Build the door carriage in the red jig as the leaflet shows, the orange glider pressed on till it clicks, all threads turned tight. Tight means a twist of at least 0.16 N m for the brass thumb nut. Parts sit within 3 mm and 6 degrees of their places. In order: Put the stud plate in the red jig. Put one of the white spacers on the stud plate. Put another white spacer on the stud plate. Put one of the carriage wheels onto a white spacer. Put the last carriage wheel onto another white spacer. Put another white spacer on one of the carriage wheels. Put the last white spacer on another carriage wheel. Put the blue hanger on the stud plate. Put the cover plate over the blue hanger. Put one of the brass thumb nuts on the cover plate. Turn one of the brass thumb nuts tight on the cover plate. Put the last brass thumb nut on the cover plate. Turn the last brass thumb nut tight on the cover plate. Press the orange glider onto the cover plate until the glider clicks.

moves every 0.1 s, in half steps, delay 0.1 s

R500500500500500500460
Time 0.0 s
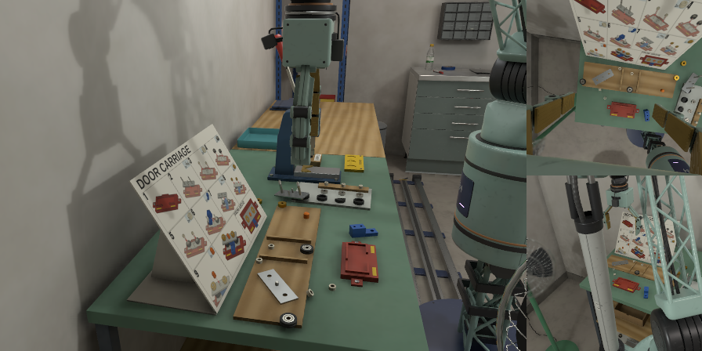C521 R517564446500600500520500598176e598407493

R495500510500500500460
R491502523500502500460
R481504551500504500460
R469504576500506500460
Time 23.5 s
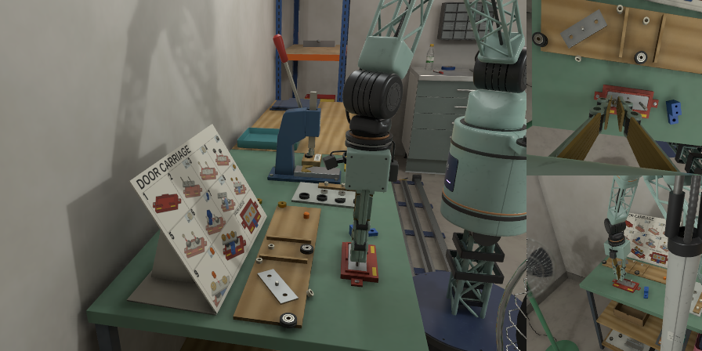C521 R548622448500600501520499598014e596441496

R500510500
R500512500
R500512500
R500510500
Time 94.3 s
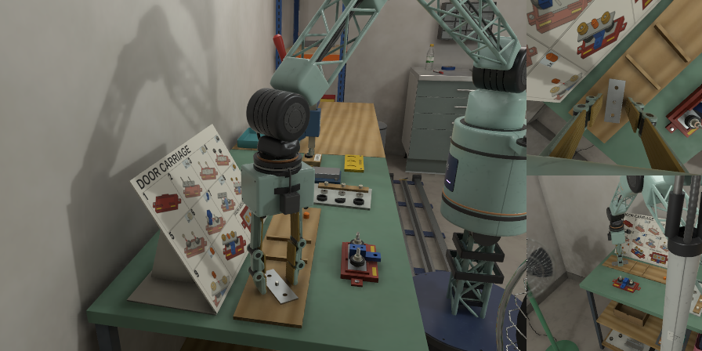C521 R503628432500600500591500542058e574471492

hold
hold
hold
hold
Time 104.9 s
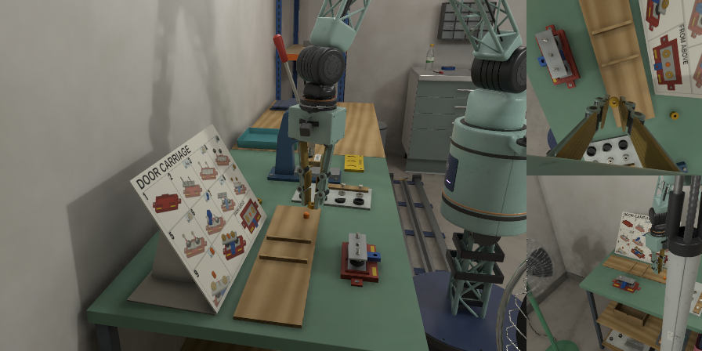C521 R530614498499600501415498553024e584429529

R544482433498440498500
R546482431498440498500
R551482427498438498500
R553482425498440498500
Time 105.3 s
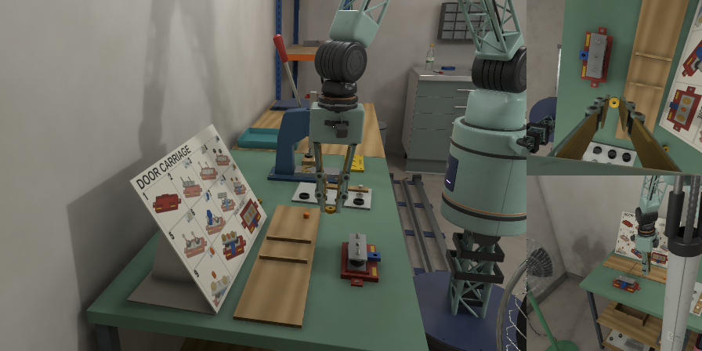C521 R539610484499600501400499510024e592427522

R551484427498448498500
R546486433498456498500
R535502448498470498500
R522518465498482498500
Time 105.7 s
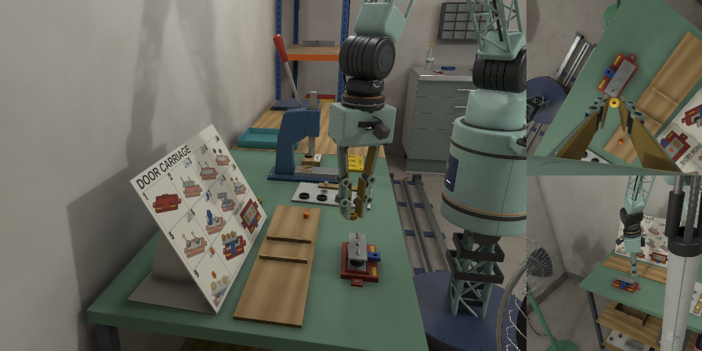C521 R550607469499600501404500473024e600425513

R509526485498492498500
R502522496
R500510500498500500500
hold
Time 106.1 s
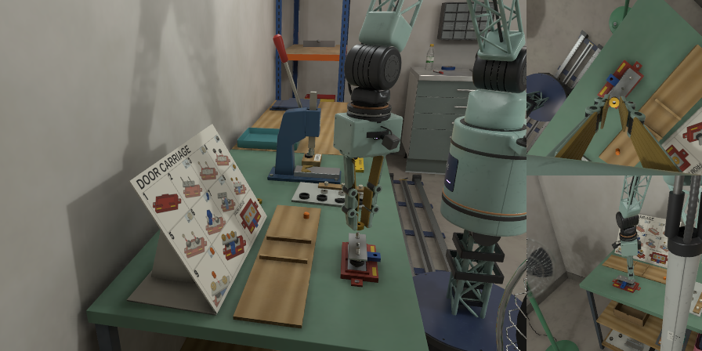C521 R552612466500600501405501468024e600429509

hold
hold
R500502500
R500504500
R498506500
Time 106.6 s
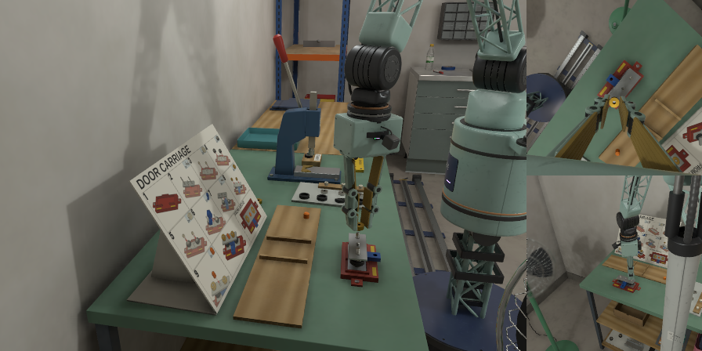C521 R552612466500600500405500468024e600429509

R500506500
R500508500
R500510500
R500510500
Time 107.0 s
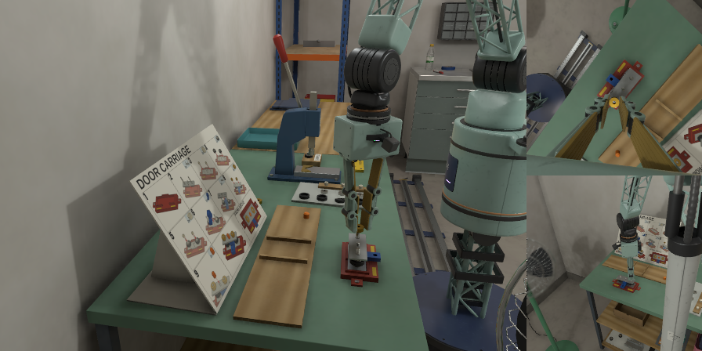C521 R552613466500600500405500468024e599429508

R500500500
hold
hold
hold
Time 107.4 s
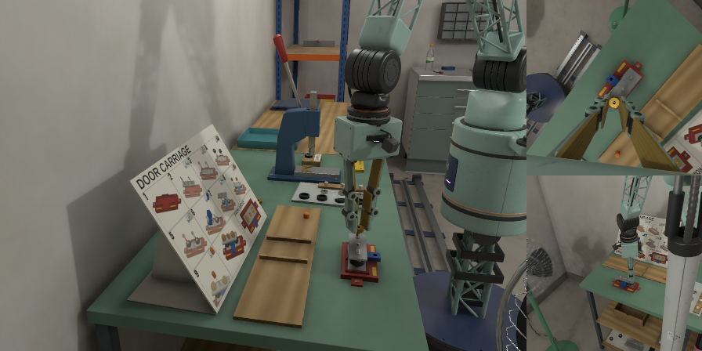C521 R552613466500600500405500468024e599430508

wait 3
R498502500
hold
R498502498
R500502498
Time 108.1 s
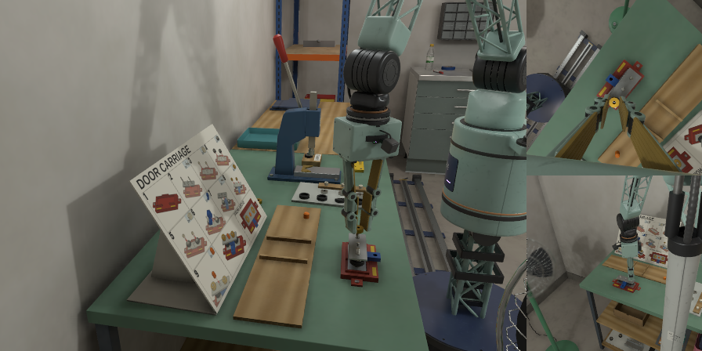C521 R551614466500600500405500468024e599430508

R502502498
R504500500
hold
R502500502
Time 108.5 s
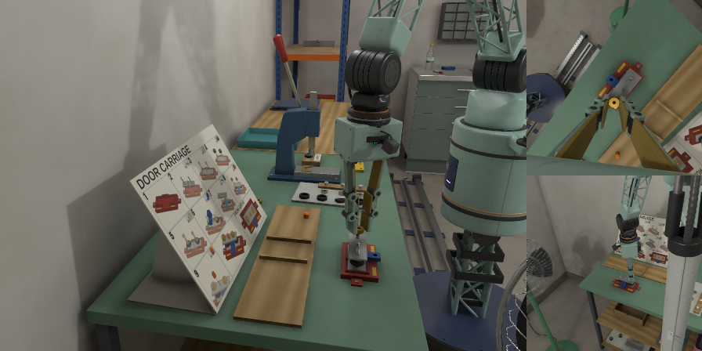C521 R552614465500600500405500468024e599430508

R500500504
R498500504
R496500502
R496500500500500500500
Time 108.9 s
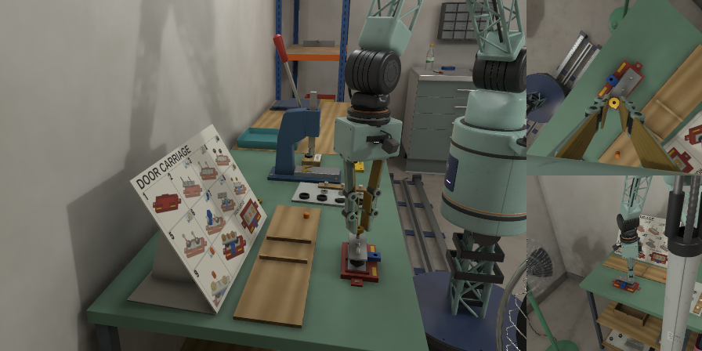C521 R552614466500600500405500468024e599430508

R498502498
R502502498
R502504500
R500504500
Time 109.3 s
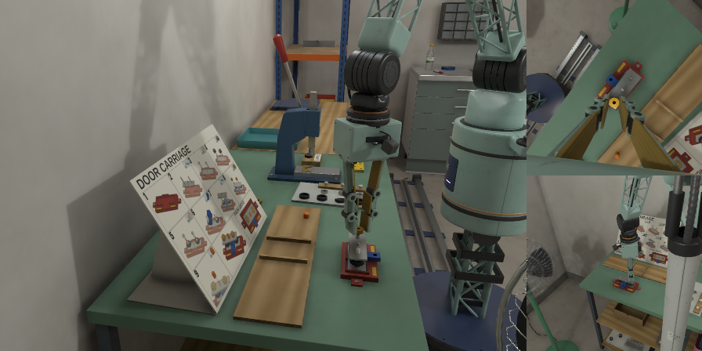C521 R552614466500600500405500468024e598430508

R500506500
R500506500
R500508500
R500508500
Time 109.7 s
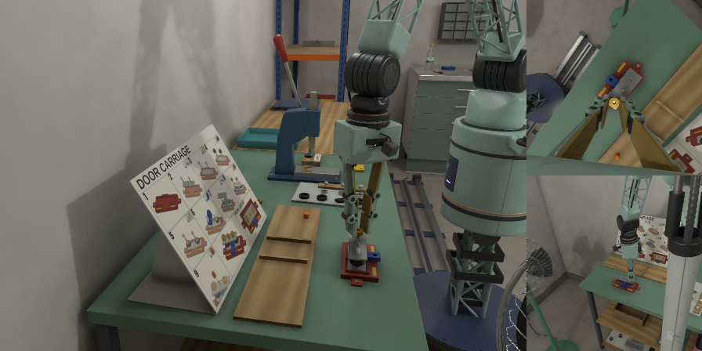C521 R551615466500600500405500468024e598431508

R500500500
hold
hold
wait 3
R500500500500506500500
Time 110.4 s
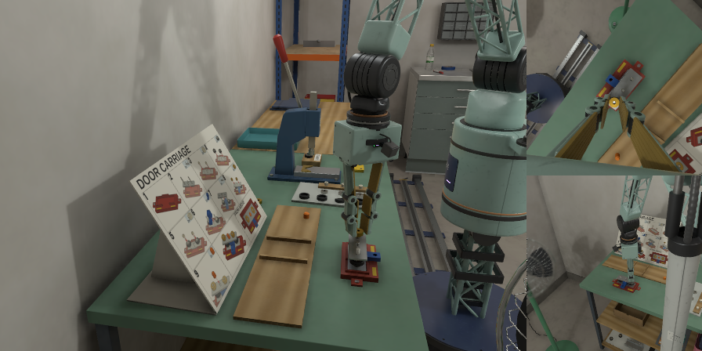C521 R552616466500600500405500468024e598431508

R500500500500534500500
R500500500500566500500
R500500500500582500500
R500500500500584500500
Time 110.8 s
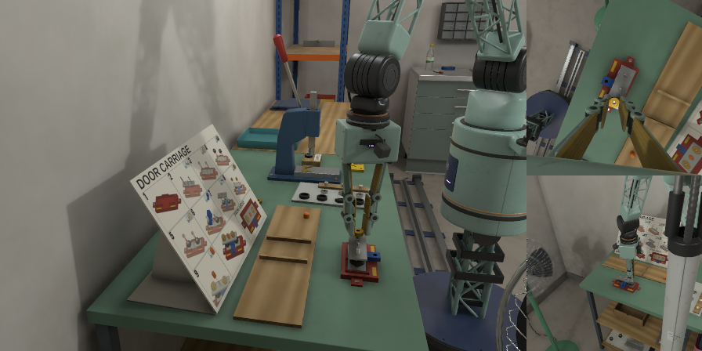C521 R551616466500600500400500500024e598431507

R500500500500584500500
R500500500500584500500
R500500500500582500500
R500500500500584500500
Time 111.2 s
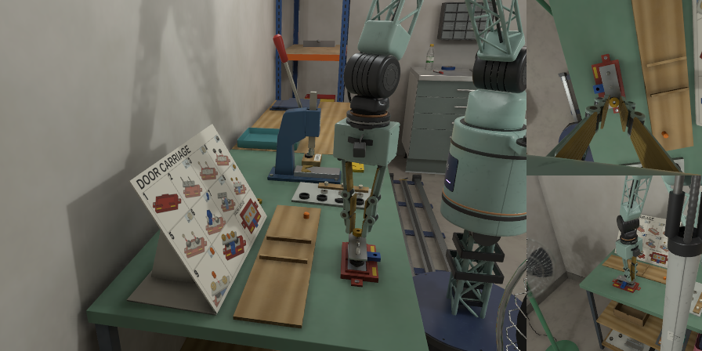C521 R551616466500600500418500558024e598431507

R500500502500584500500
R500500502500584500500
R500500502500584500500
R500500500500584500500
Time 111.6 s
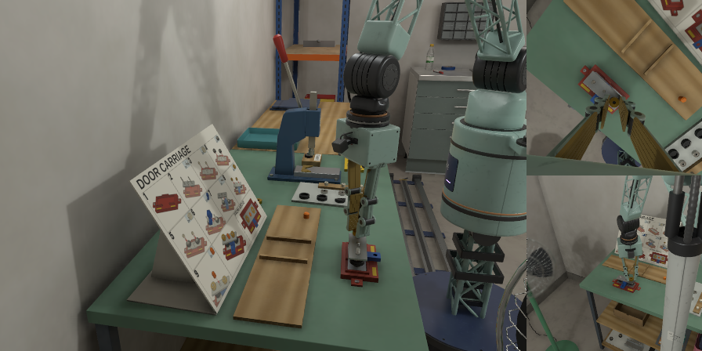C521 R551616466500600500467500595024e598431508

R500500500500584500500
R500500500500584500500
R500500500500582500500
R500500500500584500500
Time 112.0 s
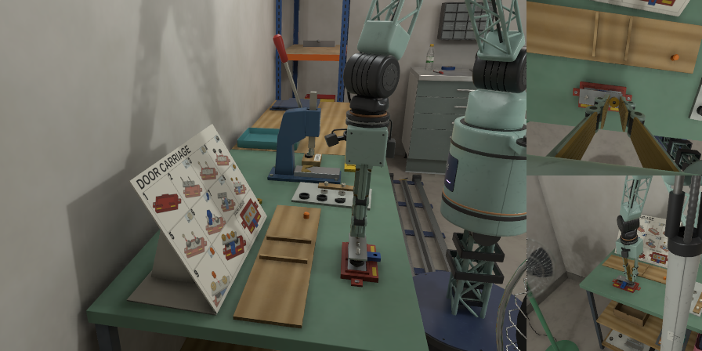C521 R551616466500600500529500596024e598431508

R500500500500584500500
R500500500500584500500
R500500500500584500500
R500500500500584500500
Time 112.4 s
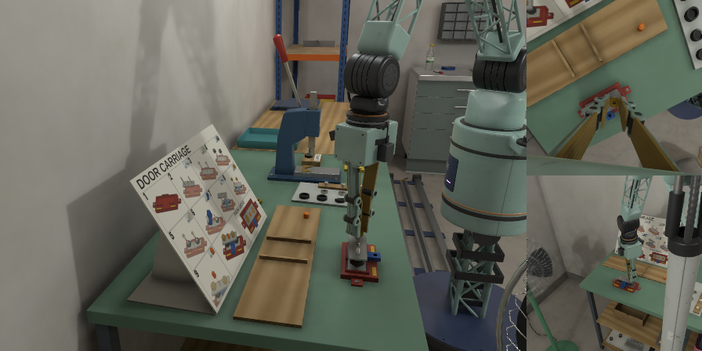C521 R551616466500600500579500561024e598431508

R500500500500584500500
R500502500500584500500
R500502500500584500500
R500502500500584500500
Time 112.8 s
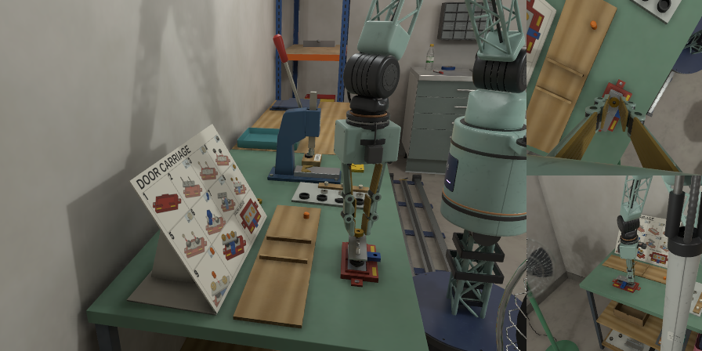C521 R551616466500600500600500504024e598431508

R500502500500584500500
R500502500500578500500
R500500500500550500500
hold
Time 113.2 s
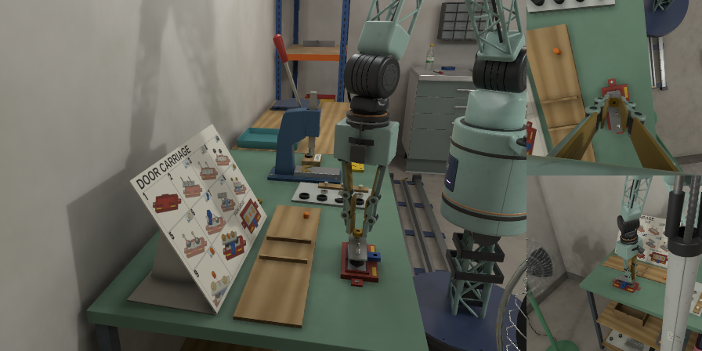C521 R552616466500600500586500448024e598431508

hold
hold
R500502500500468500510
R500502500500434500509
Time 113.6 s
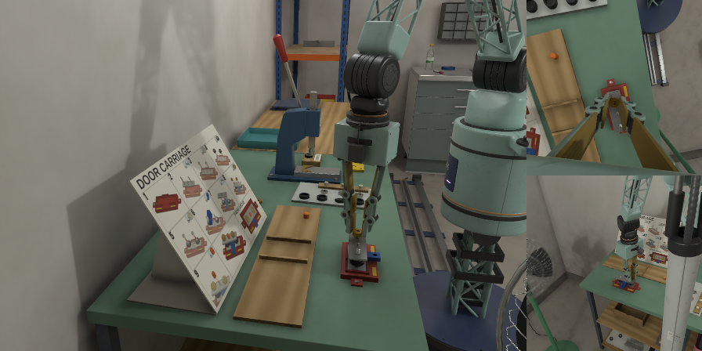C521 R552616466500600500585500448024e598431508

R500502500500418500500
R500502500500416500500
R498500500500416500500
R498500500500418500500
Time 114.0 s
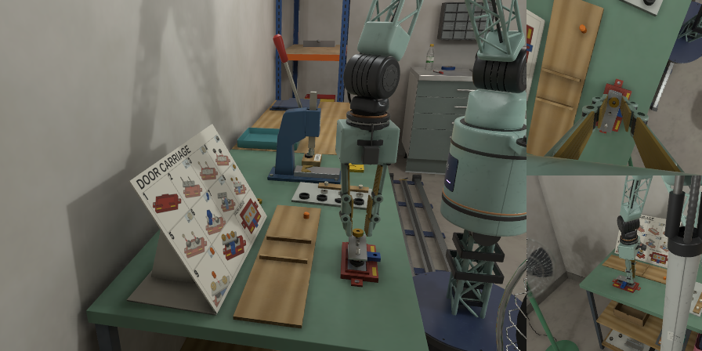C521 R552616466500600500600500505034e598431507

R498500500500418500500
R500500500500418500500
R500500500500418500500
R500500500500418500500
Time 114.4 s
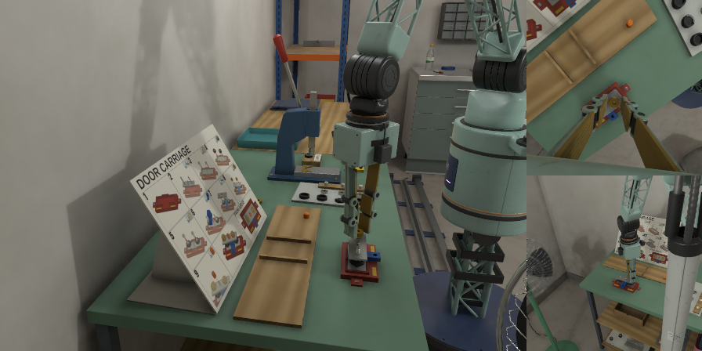C521 R551616466500600500579500561034e597431507

R498500500500418500500
R498500500500416500500
R500500500500418500500
R500502500500418500500
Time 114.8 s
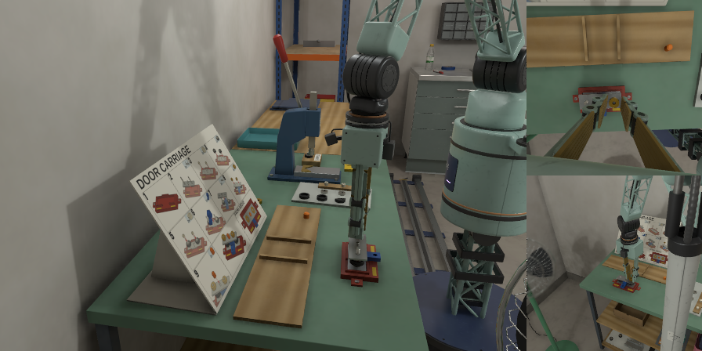C521 R551616466500600500529500596034e597431508

R500502500500418500500
R500500500500418500500
R500500498500418500500
R500500498500418500500
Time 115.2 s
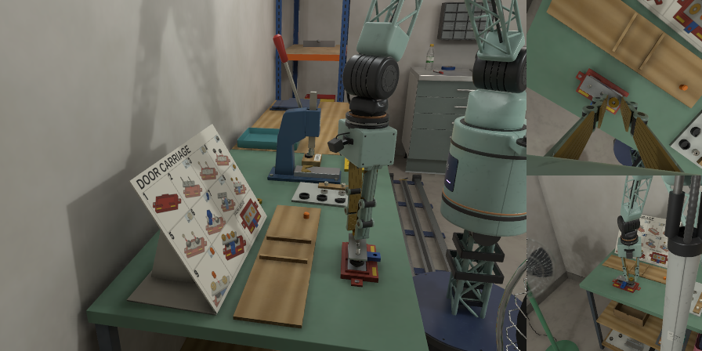C521 R551616466500600500470500595034e597431507

R500502500500416500500
R500500500500418500500
R500500500500418500500
R500500500500418500500
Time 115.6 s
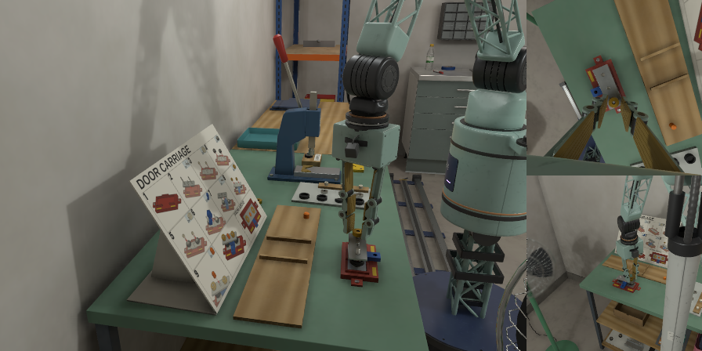C521 R551617466500600500420500560034e597432507

R502500500500418500500
R500500500500418500500
R500500500500418502500
R500500500500418502500
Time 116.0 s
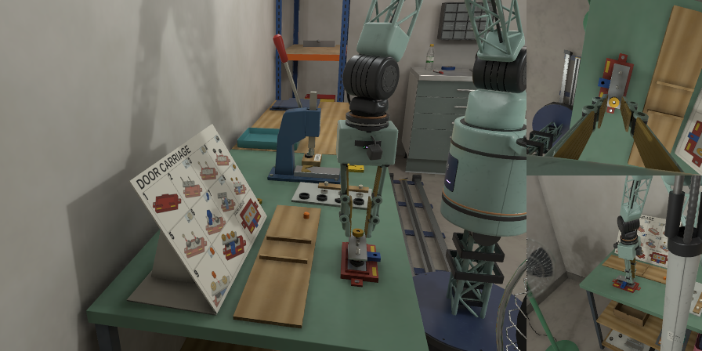C521 R551617466500600500400500504034e597432507

R502500500500418500500
R500502500500418500500
R500502500500418500500
R502500500500418500500
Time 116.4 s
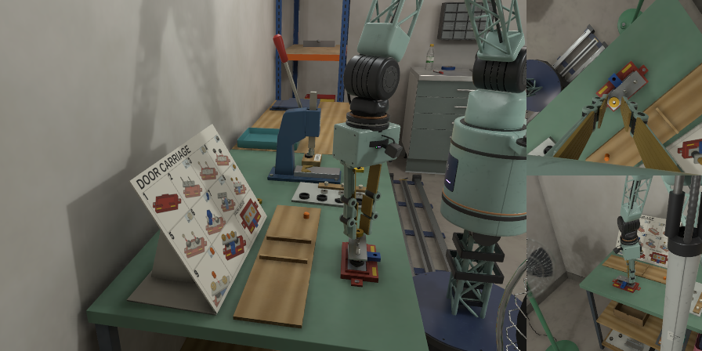C521 R551617466500600500416500446034e597431507

R500500500500438500482
R500500500500498500500
R500500500500556500500
R500500500500582500500
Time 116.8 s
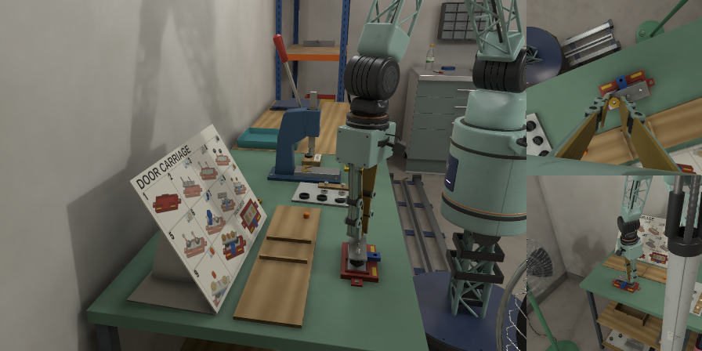C521 R551617466500600500431500428025e597431507

R500500500500584500500
R500500500500584500500
R500500500500584500500
R500500500500582500500
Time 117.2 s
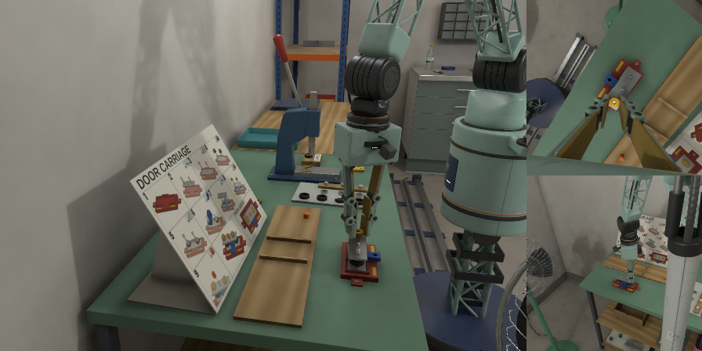C521 R551617466500600500402500482024e597431507

R500500500500582500500
R500500500500582500500
R500500500500582500500
R500500500500582500500
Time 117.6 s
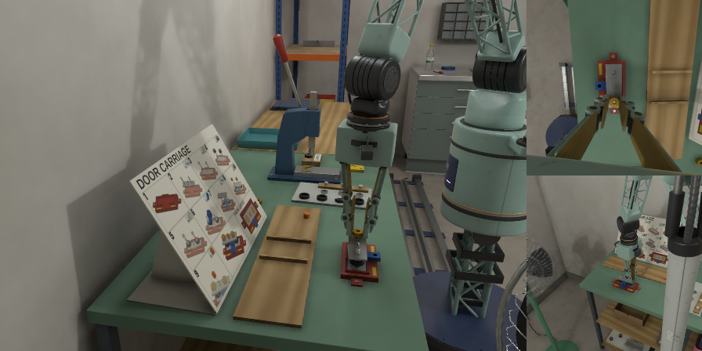C521 R551617466500600500409500542024e598432507

R500500500500584500500
R500500500500584500500
R500500500500582500500
R500500500498582500500
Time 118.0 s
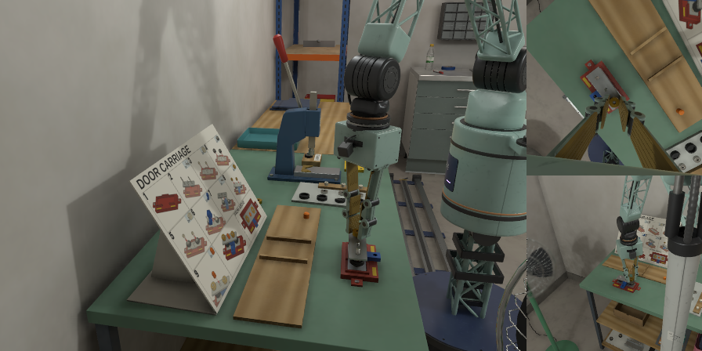C521 R551617466500600500450500586024e597432507

R500500500498582500500
R500500500500582500500
R500500500500582500500
R500500500498584500500
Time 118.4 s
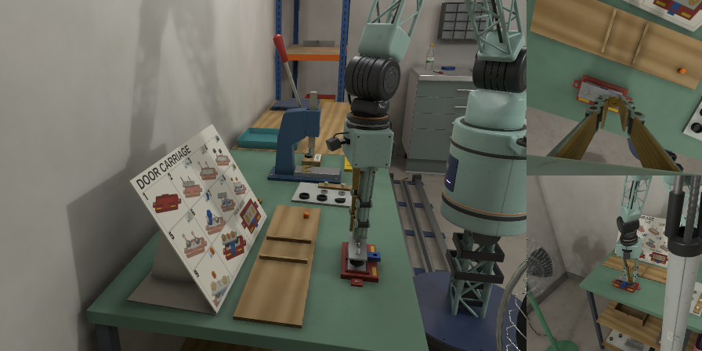C521 R552617466500600500508500600024e597432507

R500500500500582500500
R500500500500582500500
R500500500500582500500
R500500500498584500500
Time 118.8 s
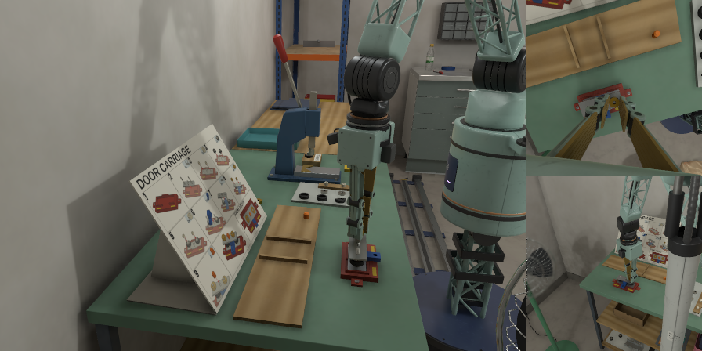C521 R552617466500600500564500577024e597432507

R500500500500582500500
R500500500500582502500
R500500500500582500500
R500500500498582500500
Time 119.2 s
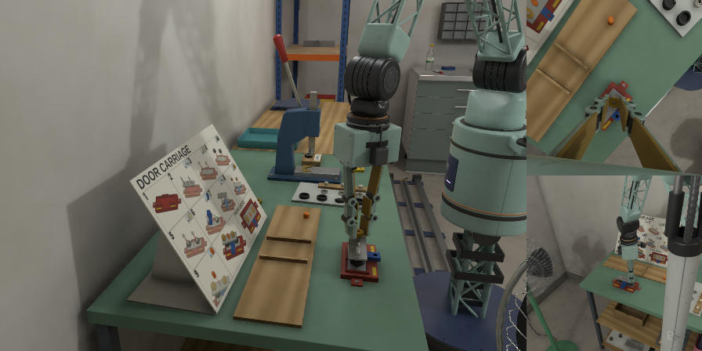C521 R552617466500600500597500526024e597432507

R500500500500582500500
R500500500500582500500
R500500500500584500500
R500500500500568500500
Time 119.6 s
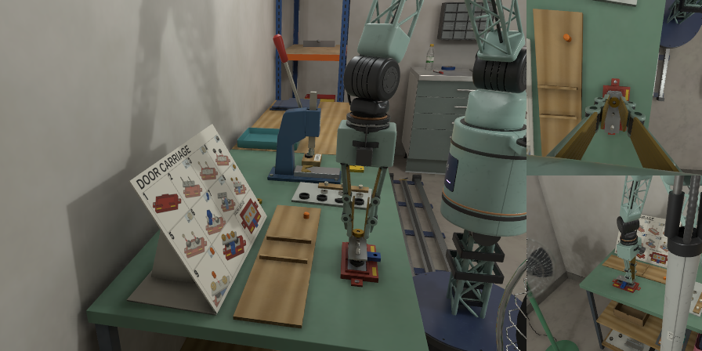C521 R552617466500600500594500466024e597432507

R500500500500536500500
hold
hold
R500500500500464500510
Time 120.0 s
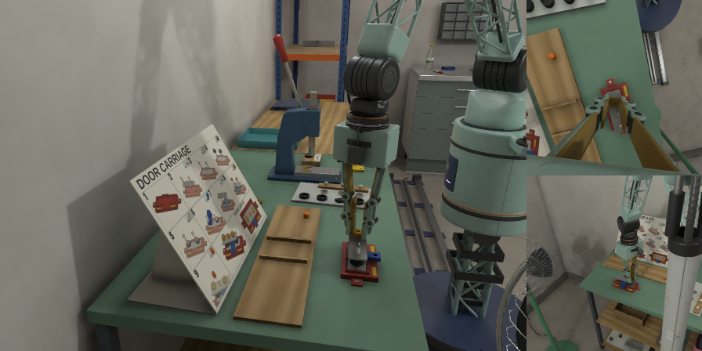C521 R552617466500600500583500445024e597432507

R500500500500430500509
R500500500500418500500
R500500500500418500500
R500500500500418500500
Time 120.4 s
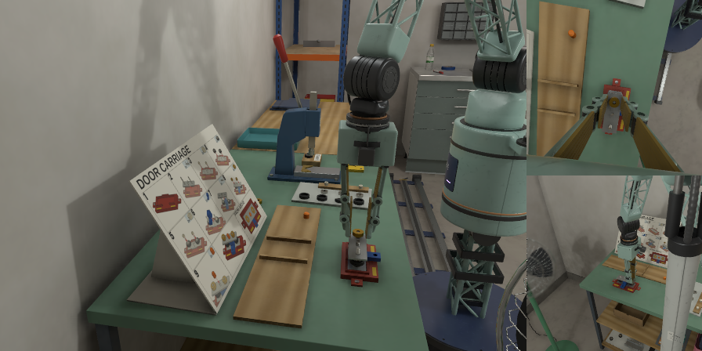C521 R552617466500600500599500489034e597432507

R500500500500418500500
R500500500500416500500
R500500500500416500500
R500500500500418500500
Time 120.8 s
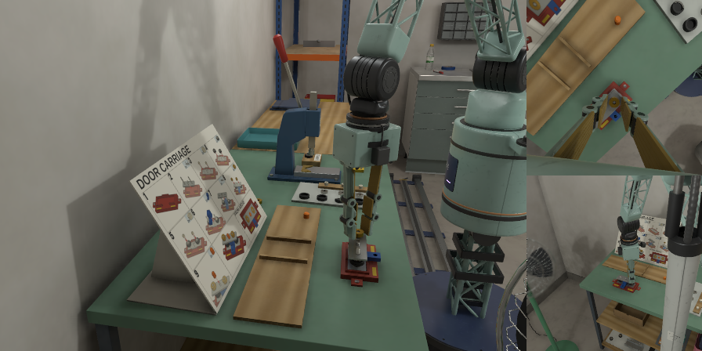C521 R552617466500600500587500549034e597432507

R500500500500418500500
R500500500500418500500
R500500500500418500500
R500500500500418500500
